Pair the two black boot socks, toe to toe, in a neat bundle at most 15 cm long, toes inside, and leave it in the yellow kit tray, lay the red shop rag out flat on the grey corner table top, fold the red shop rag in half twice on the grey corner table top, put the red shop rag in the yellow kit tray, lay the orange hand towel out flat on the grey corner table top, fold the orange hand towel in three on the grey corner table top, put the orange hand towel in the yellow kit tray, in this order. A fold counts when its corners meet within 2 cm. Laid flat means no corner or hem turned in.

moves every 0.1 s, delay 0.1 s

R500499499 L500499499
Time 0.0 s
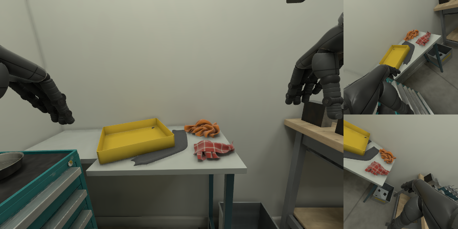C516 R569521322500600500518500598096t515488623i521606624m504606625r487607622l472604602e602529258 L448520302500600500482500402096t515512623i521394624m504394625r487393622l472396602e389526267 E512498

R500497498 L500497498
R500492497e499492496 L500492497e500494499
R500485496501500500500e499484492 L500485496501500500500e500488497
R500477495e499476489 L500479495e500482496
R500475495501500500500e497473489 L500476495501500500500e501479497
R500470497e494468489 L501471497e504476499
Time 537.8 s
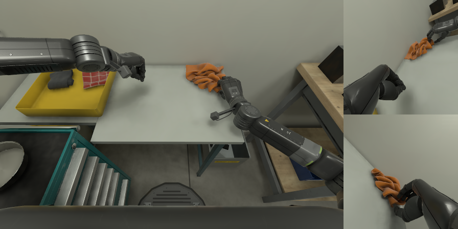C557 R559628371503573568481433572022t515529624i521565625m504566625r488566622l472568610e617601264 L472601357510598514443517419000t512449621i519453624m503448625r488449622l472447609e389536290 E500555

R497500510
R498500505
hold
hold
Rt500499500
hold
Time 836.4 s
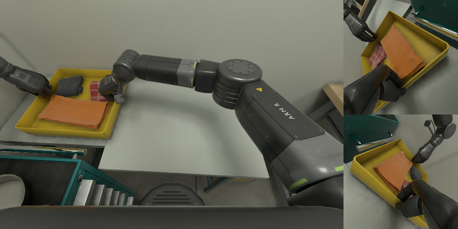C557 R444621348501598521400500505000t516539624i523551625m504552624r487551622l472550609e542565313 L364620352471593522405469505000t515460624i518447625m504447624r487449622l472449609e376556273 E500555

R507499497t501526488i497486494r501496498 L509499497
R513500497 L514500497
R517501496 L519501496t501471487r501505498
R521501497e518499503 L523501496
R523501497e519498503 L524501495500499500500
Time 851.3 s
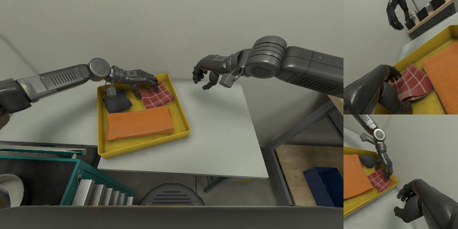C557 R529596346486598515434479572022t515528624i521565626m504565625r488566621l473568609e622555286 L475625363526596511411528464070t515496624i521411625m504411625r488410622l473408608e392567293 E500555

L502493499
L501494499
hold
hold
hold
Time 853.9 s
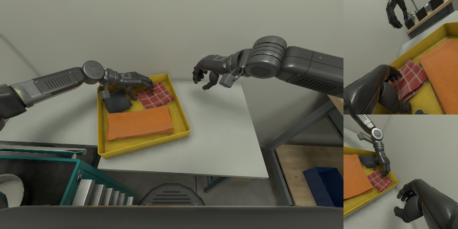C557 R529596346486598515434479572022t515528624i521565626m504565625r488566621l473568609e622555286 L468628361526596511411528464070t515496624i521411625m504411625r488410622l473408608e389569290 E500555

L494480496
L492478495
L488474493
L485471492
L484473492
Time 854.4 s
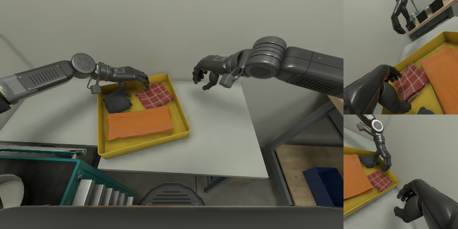C557 R529596346486598515434479572022t515528624i521565626m504565625r488566621l473568609e622555286 L464618359525596511411528464070t515496624i521411625m504411625r488410622l473408608e385564287 E500555

L487478493
L493487496
hold
L500498499
hold
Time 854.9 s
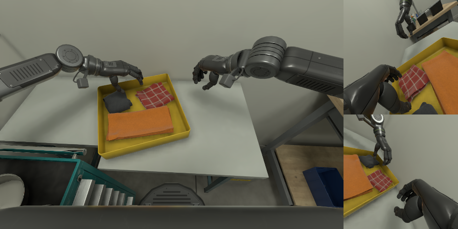C557 R529596346486598515434479572022t515528624i521565626m504565625r488566621l473568609e622555286 L460611357526596511411528464070t515496624i521411625m504411625r488410622l473408608e382560283 E500555

hold
R507500499500498500500t500494501i500506500m500506501r500506500l500506500 L499493497t500505500i500495500m500495500r500495500l500496498
R515501500500496500500t500489501i500512500m500512501r500511500l500511500 L497485495e496490496
R529504502500491500500t500484500i500516500m500514500r500515500l500516500 L493473490500499500500
R540506503500487500500t500482500i500518500m500515500r500516500l500517500 L489466485500498500500
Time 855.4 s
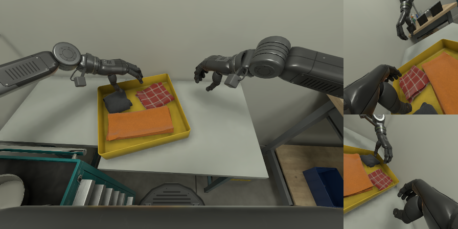C557 R532596346486598515431479570037t515521625i521573626m504573626r488574621l473576609e624555284 L459608356526596511411528464078t515500624i521406626m504407625r488406622l473408608e381559282 E500555

R548507505500485500500t500486500i500513500m500514500r500514500l500512499 L483464478500495500500
R550506505500484501500 L477468473500493500500
R546506505501485500500l500501500 L471473468500490500500
R539505504501486500500 L468476466499489500500
R526504502500490500500 L468478466499488500500
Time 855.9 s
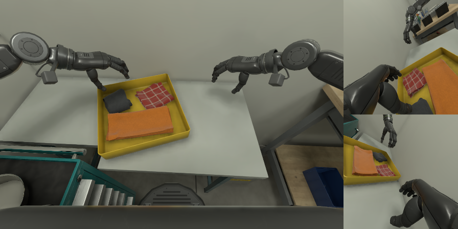C557 R553600349482598511417479551070t515504625i521589626m504589626r488590621l473589609e631557273 L449593345524596514415528455079t515500624i521406626m504406625r488405622l473408608e372553269 E500555

R514501501500494500500 L470481468500489500500
R505500500l500501500 L477485475500491500500
R502499500 L484489483500494500500
L492494492
hold
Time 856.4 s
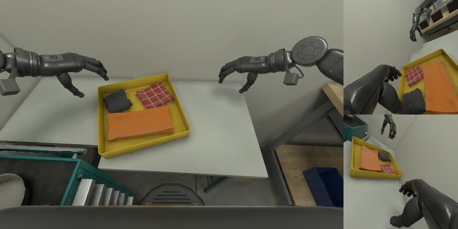C557 R559601350481598510413479545070t515504625i521589626m504589626r488590621l472591609e632558272 L438586333522596517423528443079t515500624i521406626m504406625r488405622l473408608e366551249 E500555

hold
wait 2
L500499499
hold
R499500500
hold
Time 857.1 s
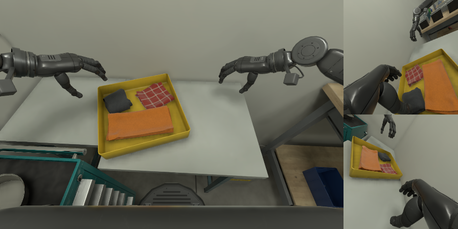C557 R559601350481598510413479545070t515504625i521589626m504589626r488590621l472591609e632558272 L437586333522596517423528442079t515500624i521406626m504406625r488405622l473408608e366551248 E500555

hold
hold
hold
hold
hold
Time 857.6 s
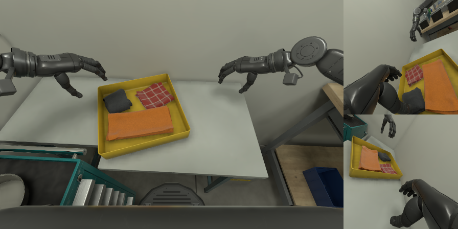C557 R559601350481598510413479545070t515504625i521589626m504589626r488590621l472591609e632558272 L437586333522596517423528443079t515500624i521406626m504406625r488405622l473408608e366551247 E500555

hold
hold
hold
hold
hold
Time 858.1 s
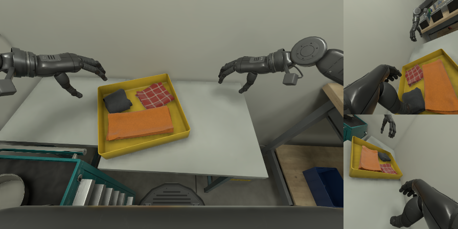C557 R559601350481598510413479545070t515504625i521589626m504589626r488590621l472591609e632558272 L437586333522596517423528442079t515500624i521406626m504406625r488405622l473408608e366551247 E500555

done
